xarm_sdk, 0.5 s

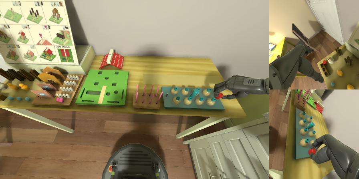R 411 -399 845, 16 -2 -99, 57 82 8, 13, tips 15 33 123, 24 61 125, 6 61 125, -10 42 57, -22 42 51. L 416 722 958, 0 0 -100, -8 -100 0, 96, tips 15 12 123, 21 -106 124, 4 -106 125, -13 -107 122, -28 -104 102. Base. Camera 163 2 1236, 57 2 -82, 2 -100 0
right.set_servo_cartesian([410.8, -398.8, 844.9, 175.5, 8.3, 144.7])
right.set_gripper_position(117)
right.move_thumb(15.4, 32.9, 123.5)
right.move_index(23.6, 60.9, 125.0)
right.move_middle(5.6, 61.5, 124.6)
right.move_ring(-10.4, 42.4, 56.7)
right.move_little(-21.8, 41.7, 51.4)
left.set_servo_cartesian([416.2, 721.9, 957.8, -179.9, -0.2, -4.7])
left.set_gripper_position(850)
left.move_thumb(15.1, 12.0, 123.1)
left.move_index(21.1, -105.7, 124.2)
left.move_middle(4.0, -106.2, 125.3)
left.move_ring(-12.5, -106.9, 121.6)
left.move_little(-28.1, -104.4, 102.2)
base.move(0.0, 0.0, 0.0)

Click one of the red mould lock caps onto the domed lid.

right.set_servo_cartesian([410.4, -398.0, 831.7, 175.4, 8.3, 144.7])
right.set_gripper_position(0)
right.move_thumb(19.2, 67.1, 106.8)
right.move_index(20.9, 43.0, 118.1)
right.move_middle(5.1, 44.8, 116.8)
right.move_ring(-10.4, 43.4, 55.7)
right.move_little(-21.8, 41.7, 50.4)
left.set_servo_cartesian([415.3, 722.4, 957.9, -180.0, -0.2, -4.7])
base.move(0.1, 0.2, 0.0)
